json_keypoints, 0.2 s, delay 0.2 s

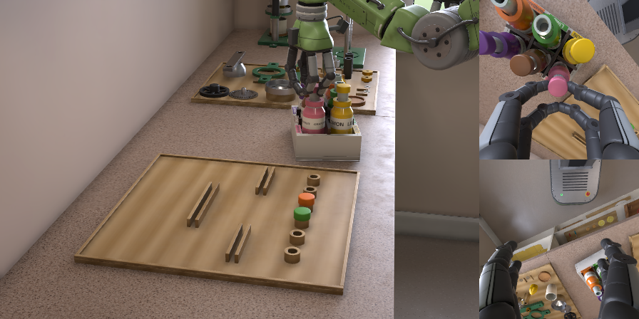R 354 -157 220, 0 0 -100, 0 100 0, 126, tips 18 -74 147, 18 74 147, -18 74 147, -18 -74 147. L 538 114 147, 1 -3 -100, -90 43 -2, 21, tips 18 16 144, 18 -20 144, -18 -4 140, -18 4 140. Base. Camera -124 1316 591, 52 -75 -40, -82 -57 0
{"right": {"points": [353.6, -156.6, 339.8, 353.8, -229.6, 219.7, 353.8, -83.5, 219.8], "thumb": [18.4, -73.8, 146.7], "index": [18.4, 73.6, 146.7], "middle": [-18.4, 73.6, 146.7], "ring": [-18.4, -73.6, 146.7]}, "left": {"points": [536.4, 117.5, 267.0, 519.5, 123.2, 146.6, 556.0, 105.6, 147.5], "thumb": [17.8, 16.3, 143.5], "index": [18.4, -20.2, 144.0], "middle": [-18.4, -4.5, 140.0], "ring": [-18.4, 4.4, 140.0]}, "base": [0.0, 0.0, 0.000]}

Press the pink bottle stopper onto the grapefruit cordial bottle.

{"right": {"points": [357.0, -156.5, 338.9, 356.8, -229.7, 219.0, 356.8, -83.6, 218.9]}, "left": {"points": [537.6, 115.9, 262.2, 517.7, 124.3, 142.2, 557.4, 105.2, 142.3], "thumb": [17.8, 18.5, 143.7], "index": [18.4, -22.6, 144.6], "middle": [-18.4, -6.6, 140.2], "ring": [-18.4, 5.8, 140.6]}}
